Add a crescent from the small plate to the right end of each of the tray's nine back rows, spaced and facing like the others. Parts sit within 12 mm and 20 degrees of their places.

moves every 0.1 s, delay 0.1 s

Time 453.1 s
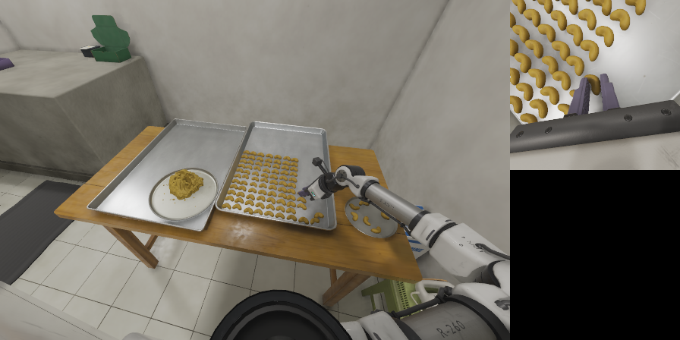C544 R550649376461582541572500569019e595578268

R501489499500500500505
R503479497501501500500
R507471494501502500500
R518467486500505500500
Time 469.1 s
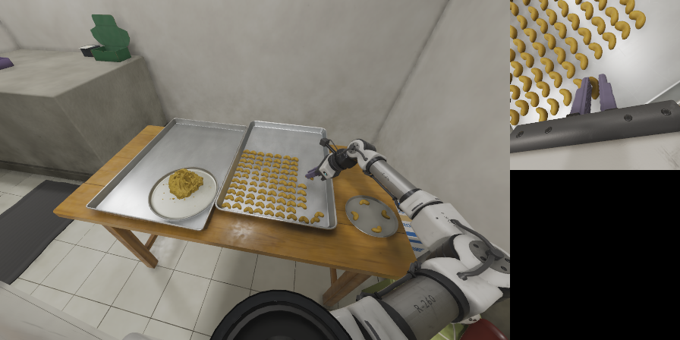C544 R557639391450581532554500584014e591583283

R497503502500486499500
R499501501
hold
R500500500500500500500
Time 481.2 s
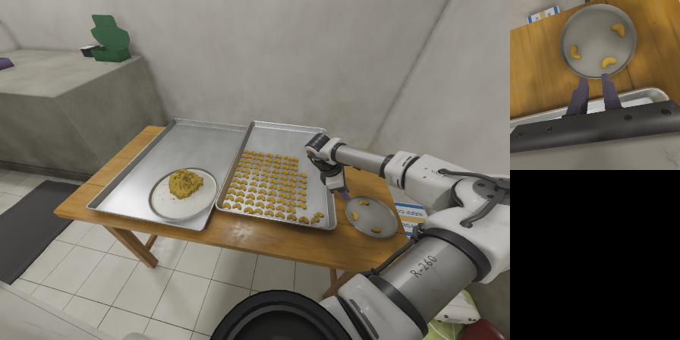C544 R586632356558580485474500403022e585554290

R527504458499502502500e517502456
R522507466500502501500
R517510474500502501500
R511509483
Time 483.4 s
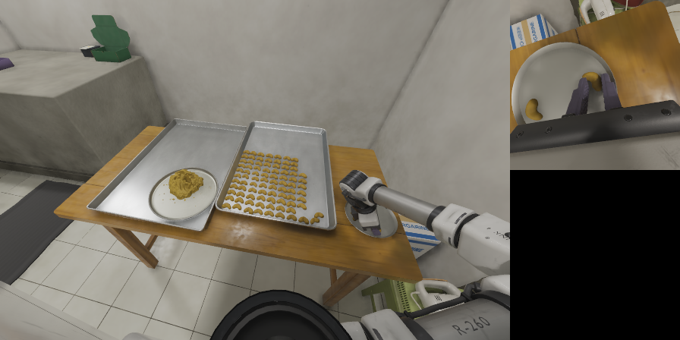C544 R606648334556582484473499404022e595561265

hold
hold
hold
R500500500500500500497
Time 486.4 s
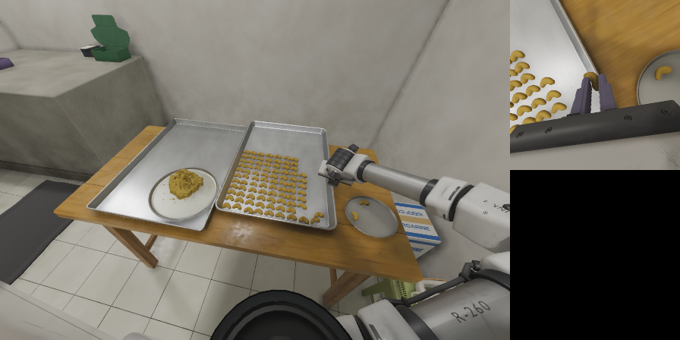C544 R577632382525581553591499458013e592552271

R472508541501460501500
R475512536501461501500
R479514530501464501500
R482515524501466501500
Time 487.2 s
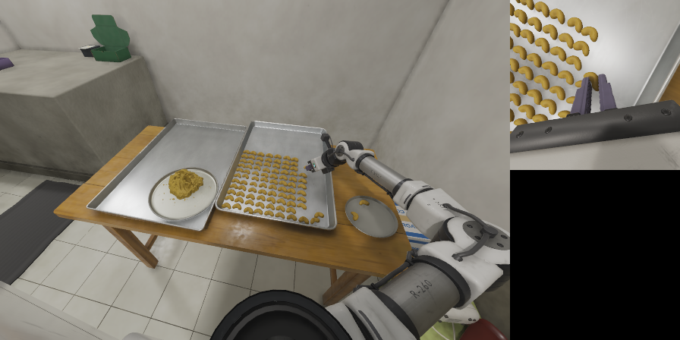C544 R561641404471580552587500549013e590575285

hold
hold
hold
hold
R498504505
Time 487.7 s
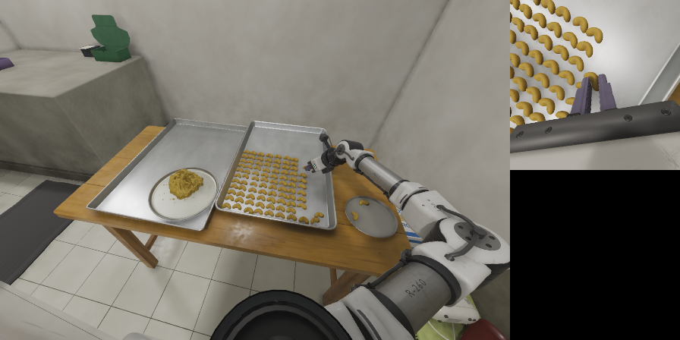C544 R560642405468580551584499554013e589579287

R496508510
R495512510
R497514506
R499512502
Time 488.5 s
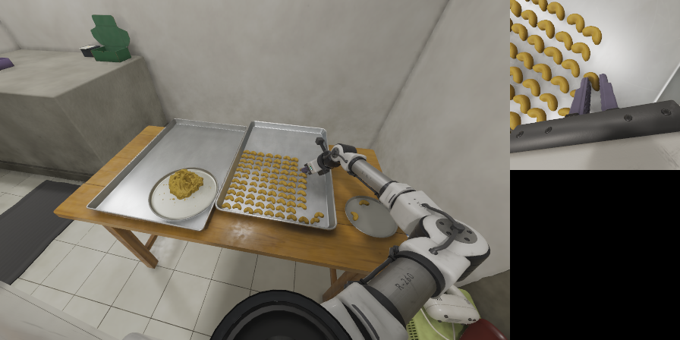C544 R559648408468580551584499554018e587583291

hold
hold
R500495499
R501488498500500500504
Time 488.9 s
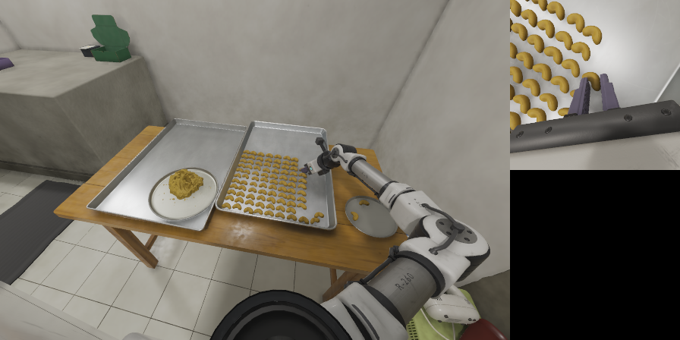C544 R559648408468580551584500554018e587583291

R505476496500499500500
R510468492
R522466481500498500500
R534471470500496500500
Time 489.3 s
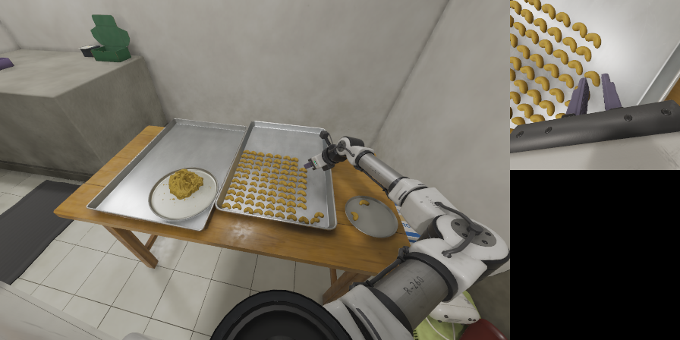C544 R561638406468580551584499554022e588578288

R545482461500494500500
R548493457500493500500
R550500456500493501500
R551500456500492501500
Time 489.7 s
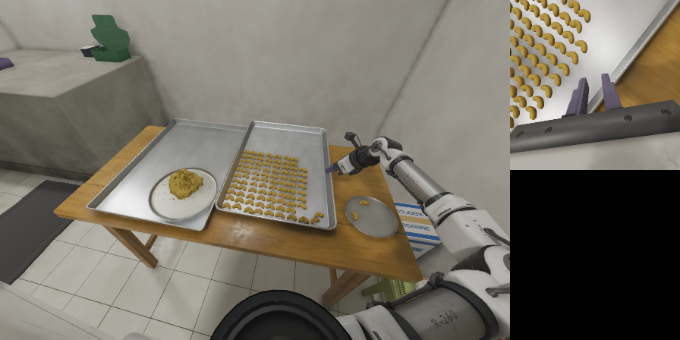C544 R579632390464580548579499561022e594577274

R551500456500492500500
R550500456500492500500
R547502458500493500500
R543504462500493500500
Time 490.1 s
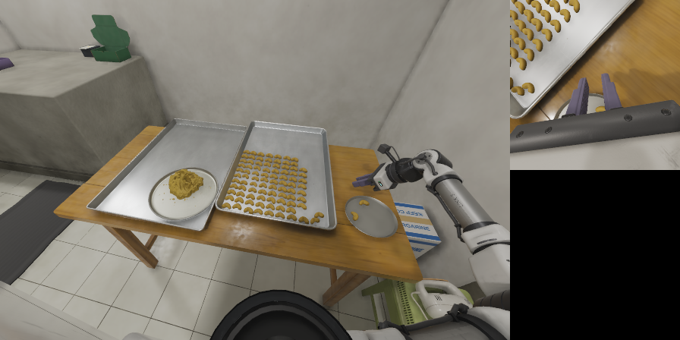C544 R602632369458580544572499570022e597582259

R535508470499493500500
R527510477499494500500
R517510485500496500500
R510508491500498500500
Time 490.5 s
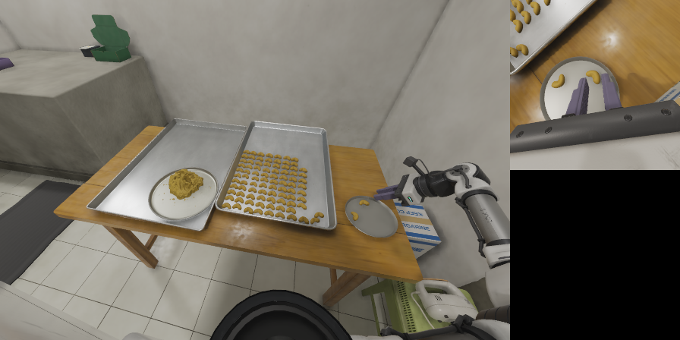C544 R614635360455580540566500575022e597584257

hold
R501502499
R500500500
hold
R500500501
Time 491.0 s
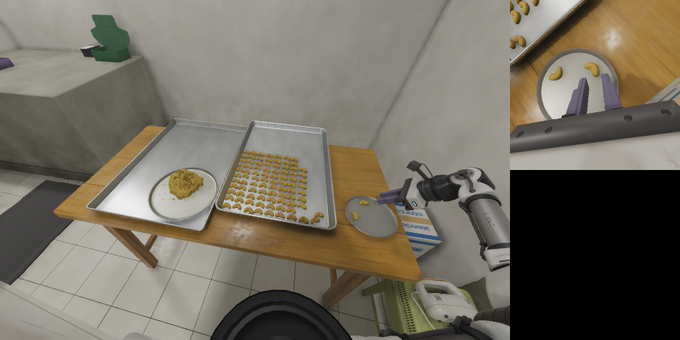C544 R615636358455580539565500576022e597585257

R498505502
R495510504
R490517507
R488520509
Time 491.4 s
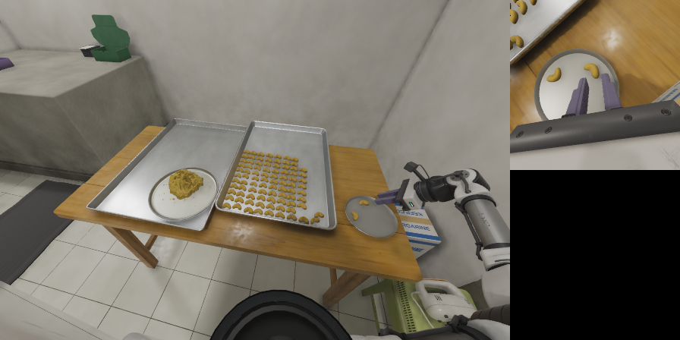C544 R614639359455580539565500576022e596586257

R488520508
R491516507500501500500
R494511505
R497507503
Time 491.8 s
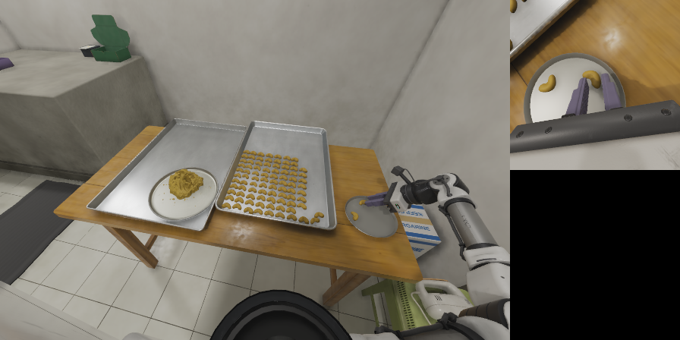C544 R609646362455580539566500575022e596590259

R499503501
hold
R500500500500500500497
R500500500500500500496
hold
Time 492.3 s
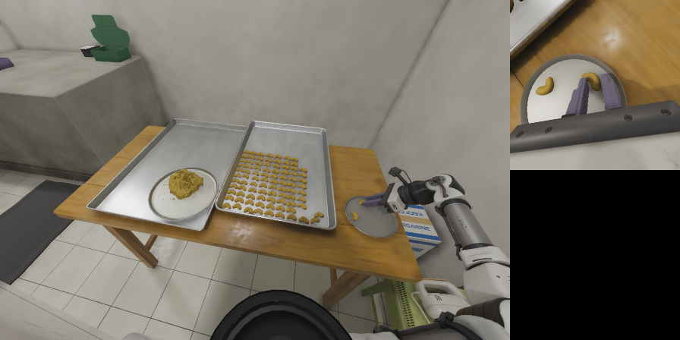C544 R609648363455580540566500575022e596591259

hold
R500500500500500500497
hold
R500500500500500500497
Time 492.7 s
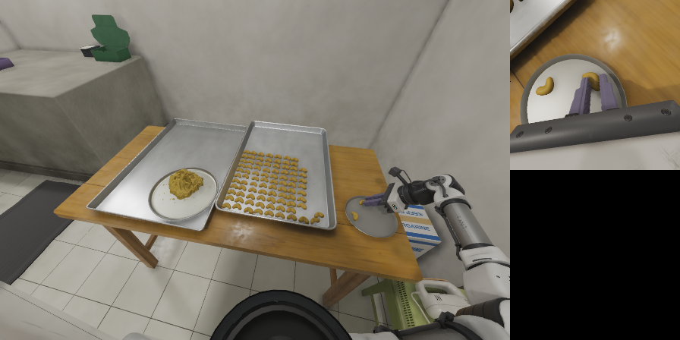C544 R609648363455580540566500575016e596591259

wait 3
R500501500500500500497
hold
hold
R499495500
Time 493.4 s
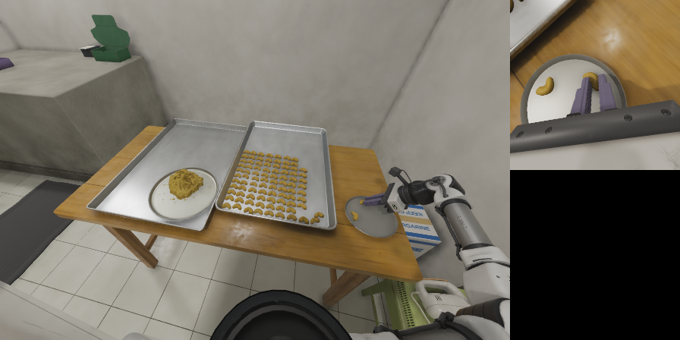C544 R609647363455580540566500575013e596591259

R498489501
R496477504
R492470509500501500500e502481502
R482467520500502500500
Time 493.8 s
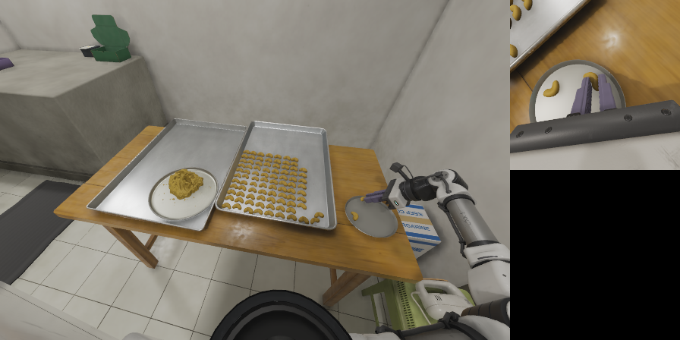C544 R608641364455580540566500575013e596588259

R471472531500504500500
R462483540500505500500
R458493544500507500500
R456499545500507500500
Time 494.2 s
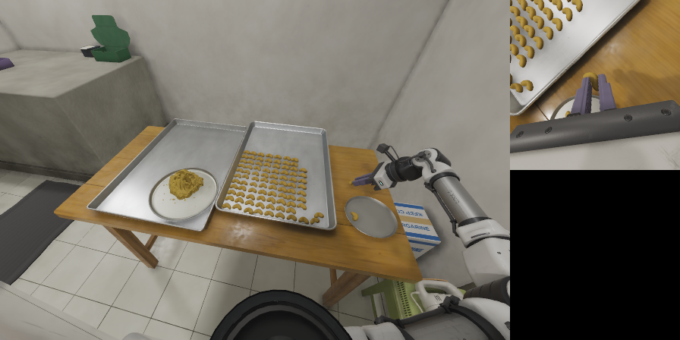C544 R596632377458580542570500571013e596582264

R456500545501508500500
R457502546501508500500
R458505545500508501500
R460510542500508501500
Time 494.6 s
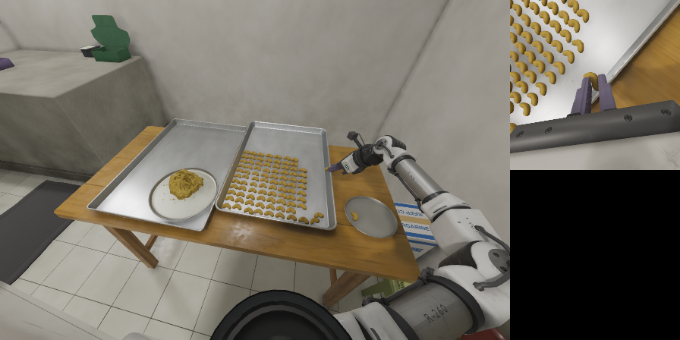C544 R578633396462580547578500563013e593580277

R465515536501508500500
R473518528501507500500
R481518521501506500500
R488514514500505500500
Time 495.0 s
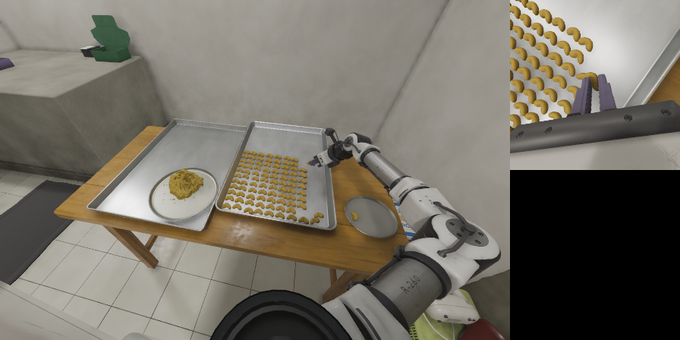C544 R564639410466579551583500555013e588580290

R492509508
R497504504
R500501501501501500500
R501500500
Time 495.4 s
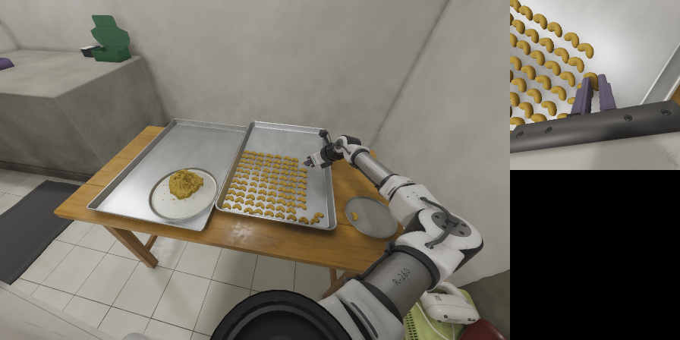C544 R561642413468579552585500552013e585581294

hold
R499501501
R498504505
R496508508
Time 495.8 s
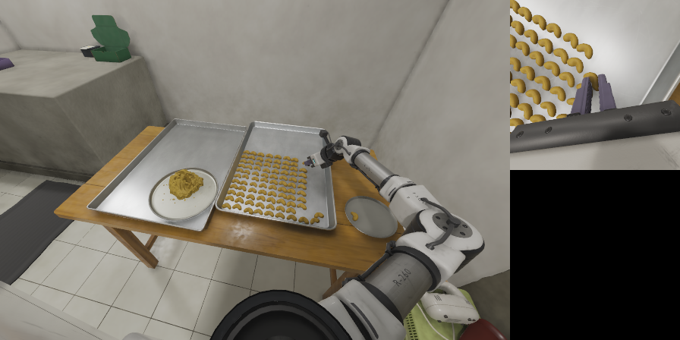C544 R562642413469579553586500552013e586581293

R497512507
R498515505
R499512502500501499500
R499508501500501499506
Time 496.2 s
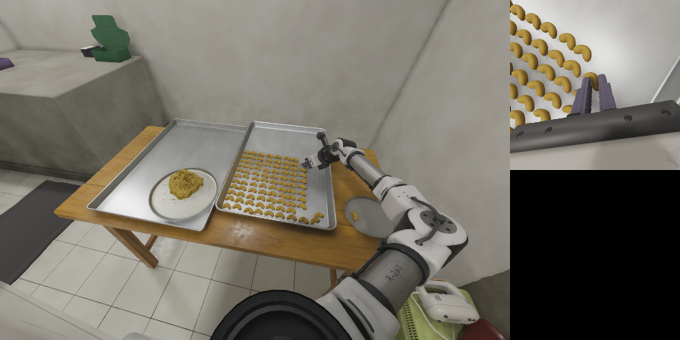C544 R560647416468579553586500552013e584584296

R500503500500500500500
hold
hold
hold
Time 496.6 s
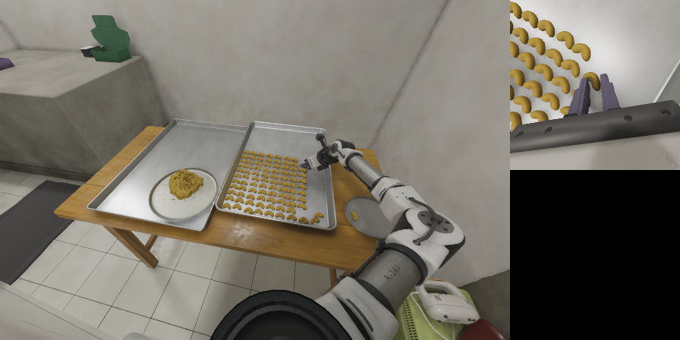C544 R560648416469579553586500551019e583585297

hold
R500497499
R501490498500500500503
R502479496500501500500
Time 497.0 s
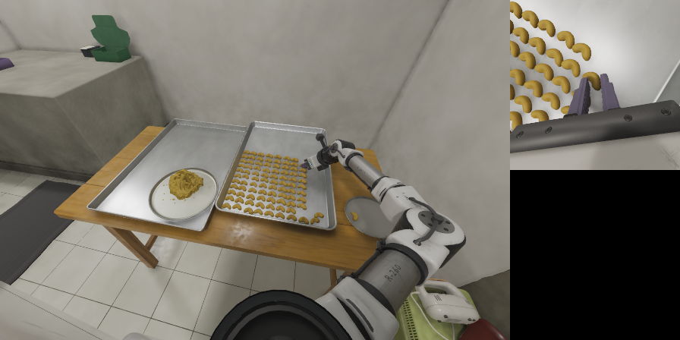C544 R560648416469579553586500551022e583585296

R504470491500504500500
R508466479500509499500
R514469465499514499500
R518480453499520500500e517451454
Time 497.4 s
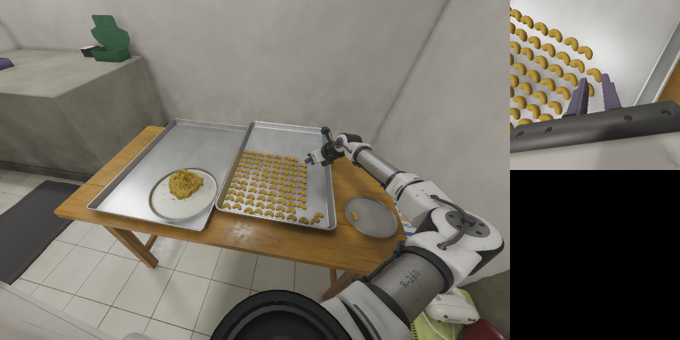C544 R563636410474579555590499544022e587576291

R520492447499525500500e511446453
R521499443499528500500e504447457
R521500442499529500500e501457458
R521501442498529501500e505483455
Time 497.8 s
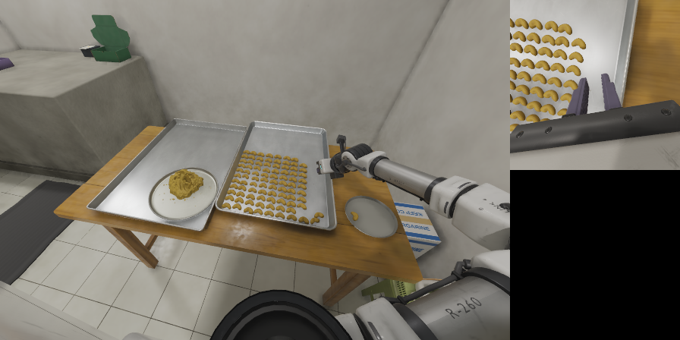C544 R571632388495580560599499510022e592555272

R521501443499529501500e507500453
R522500444499529501500
R521500444499530500500
R520502447499530500500
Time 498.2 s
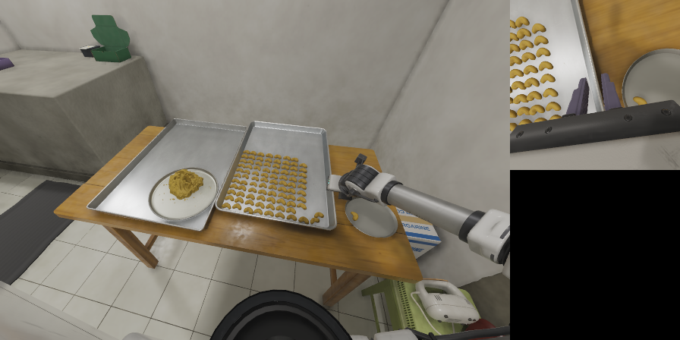C544 R579632364518580557595500470022e594551253

R519505451499529500500
R516507460499526500500e500503484
R512508470499523500500
R508509481499517501500
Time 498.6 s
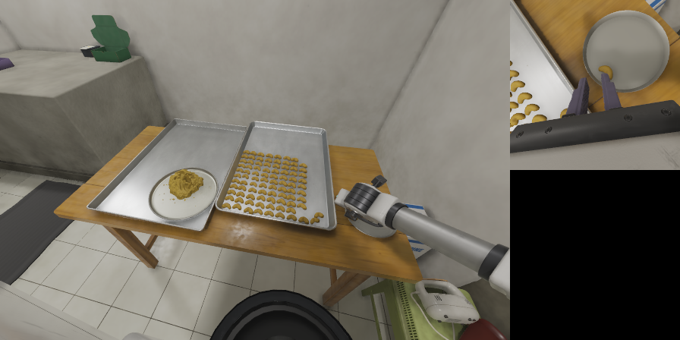C544 R586634346538581546577500437022e594552241

R505508489499511501500
R502504494499505500500
R501501498
hold
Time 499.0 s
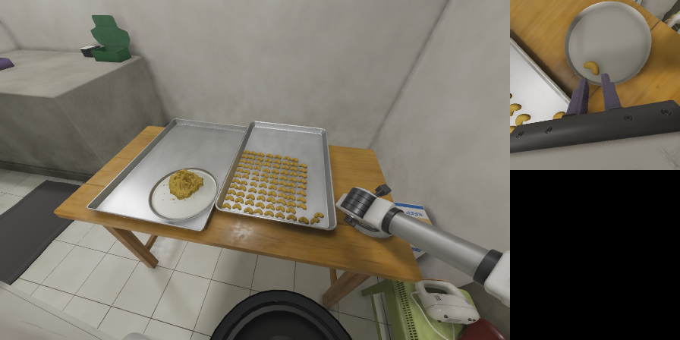C544 R588636341543581540568500427022e595554241

hold
R502505503500499500500
R505510506500497500500
R509517510500494500500
R512520511500492500500
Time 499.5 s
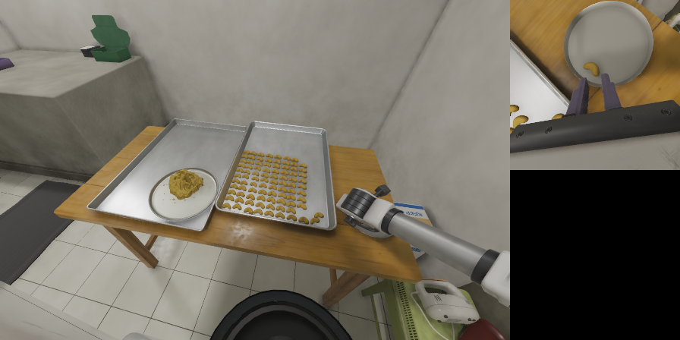C544 R589638342542581540569500428022e595555242

R511520511500493500500
R509516509500496500500
R505512506500498500500
R503507504
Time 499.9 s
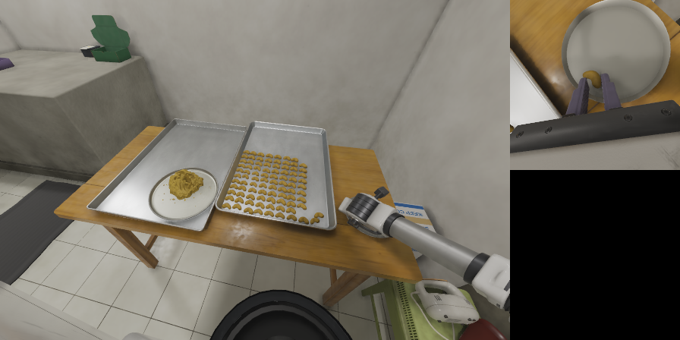C544 R593647347538581544576499434022e596562244

R501503502
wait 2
R500500500500500500497
R500500500500500500496
hold
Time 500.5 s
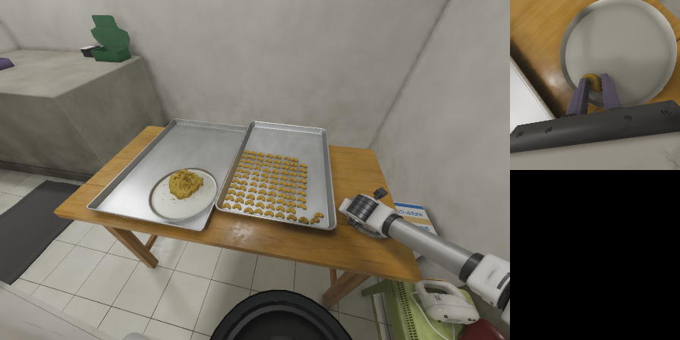C544 R594648348538581544576499435022e596562244

hold
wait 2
R500500500500500500497
hold
hold
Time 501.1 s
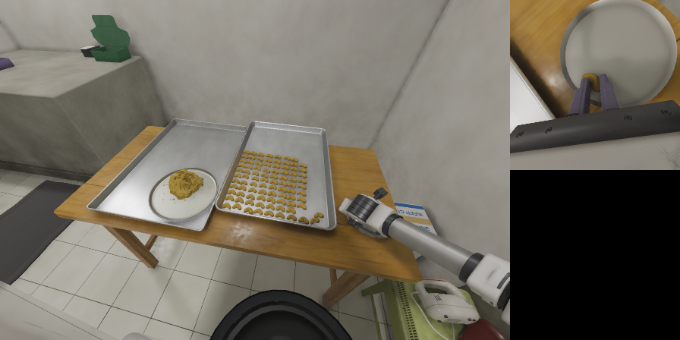C544 R594648348538581544576499435017e596562244

hold
R500500500500500500497
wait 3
R500495500e499493500
R499489502e498487502
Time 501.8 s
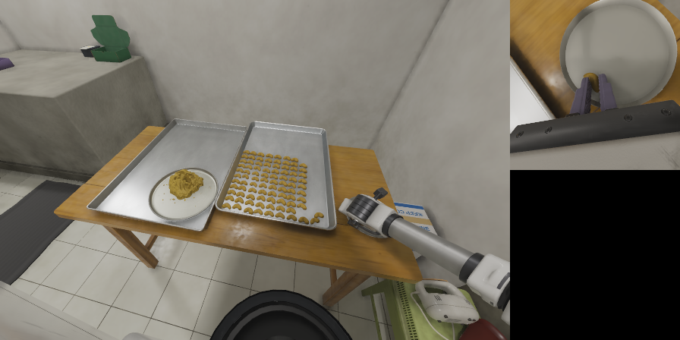C544 R594648348538581544576499435014e596562244

R498478505500499500500
R496471510500497500500
R491469523500492500500
R485473538500486500500
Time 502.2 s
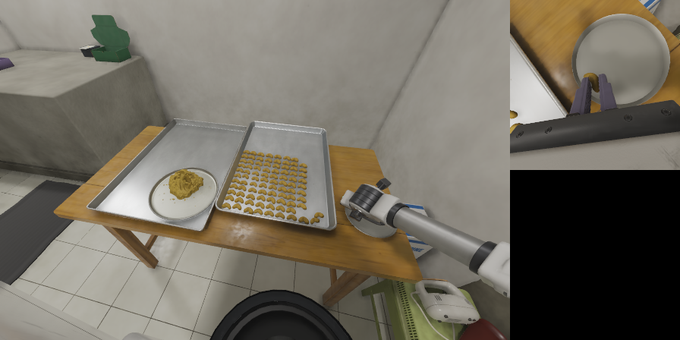C544 R592637353536581546579499439014e595554246

R480482550501480500500
R478492555501476500500e498498535
R477498557501474500500e497502539
R477499558501473500500
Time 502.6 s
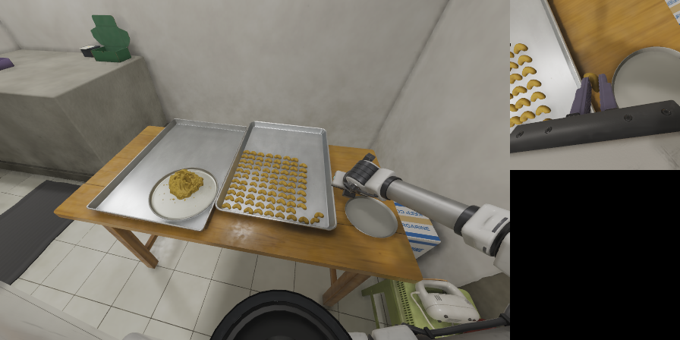C544 R585632371523581554593499462014e594552256

R476500558501472500500
R476501558501472500500
R476503557501472501500
R477505556502472501500
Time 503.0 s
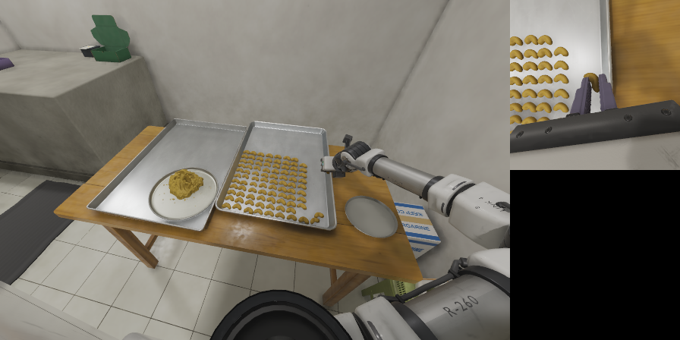C544 R575632395501581559600499500014e592556273

R479510552502472500500
R481515546502472500500
R484519535501475500500
R488519525501479501500
